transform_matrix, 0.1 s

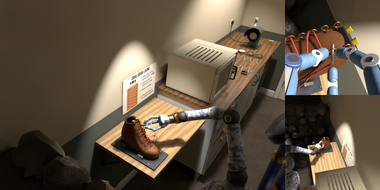R 663 -9 998, 73 68 -11, 66 -64 40, 25, tips 0 -16 147, 13 8 147, -26 15 146. Base. Camera 121 1125 2038, 38 -75 -54, -87 -48 5
matrix: -0.199 0.657 0.727 0.663 0.363 -0.640 0.677 -0.009 0.910 0.399 -0.112 0.998; gripper: 0.025; thumb: 0.000 -0.016 0.147; index: 0.013 0.008 0.147; middle: -0.026 0.015 0.146
base: 0.000 0.000 0.000

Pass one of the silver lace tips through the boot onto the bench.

matrix: -0.210 0.673 0.709 0.666 0.365 -0.619 0.695 -0.006 0.907 0.405 -0.116 0.998
